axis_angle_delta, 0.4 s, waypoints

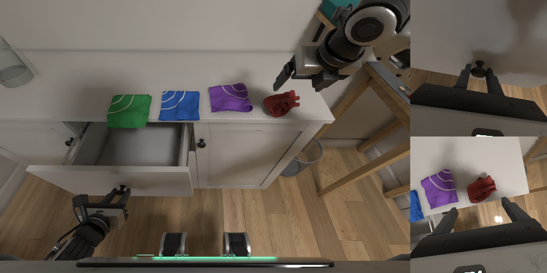R 476 -242 936, 43 -1 -91, -2 -100 0, 100. L 285 275 660, 82 -2 -57, -2 -100 0, 34. Base. Head 0 54. Camera 113 0 1216, 58 0 -81, 0 -100 0

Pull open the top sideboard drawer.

right position: 0.0 0.0 0.0
left position: -2.2 0.1 0.0; rotation: 0.30 0.95 -0.11 0.3; gripper: 2.4
base: 0.0 0.0 0.0
